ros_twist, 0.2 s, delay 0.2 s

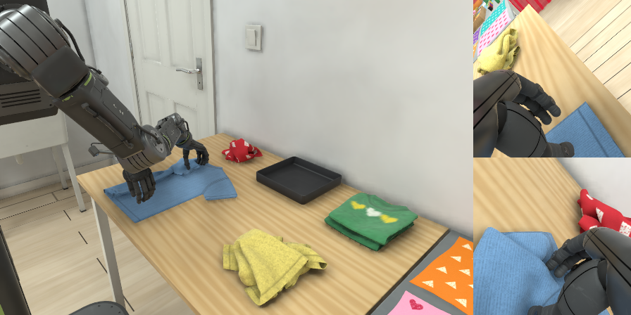R 542 59 779, 0 0 -100, 98 19 0, 42, tips 12 12 104, 18 67 106, 4 67 105, -10 67 102, -23 69 92. L 263 -77 817, 0 0 -100, -3 100 0, 30, tips 13 -18 104, 18 -61 105, 3 -61 105, -10 -61 102, -23 -63 92. Base. Camera -44 -885 1311, 58 70 -42, 77 -64 -1

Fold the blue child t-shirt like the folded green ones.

right_twist: {linear: {x: -0.009, y: -0.003, z: -0.002}, angular: {x: 0.00, y: 0.00, z: 0.00}}
right_gripper: {position: 0.030}
right_thumb: {thumb_x: -0.002, thumb_y: -0.005, thumb_z: 0.002}
right_index: {index_x: 0.000, index_y: -0.011, index_z: 0.000}
right_middle: {middle_x: 0.000, middle_y: -0.019, middle_z: 0.000}
right_ring: {ring_x: 0.000, ring_y: 0.000, ring_z: 0.000}
right_little: {little_x: 0.000, little_y: 0.000, little_z: 0.000}
left_twist: {linear: {x: 0.000, y: 0.000, z: 0.000}, angular: {x: 0.00, y: 0.00, z: 0.00}}
left_gripper: {position: 0.030}
left_thumb: {thumb_x: 0.000, thumb_y: 0.000, thumb_z: 0.000}
left_index: {index_x: 0.000, index_y: 0.000, index_z: 0.000}
left_middle: {middle_x: 0.000, middle_y: 0.000, middle_z: 0.000}
left_ring: {ring_x: 0.000, ring_y: 0.000, ring_z: 0.000}
left_little: {little_x: 0.000, little_y: 0.000, little_z: 0.000}
cmd_vel: {linear: {x: 0.000, y: 0.000}, angular: {z: 0.00}}
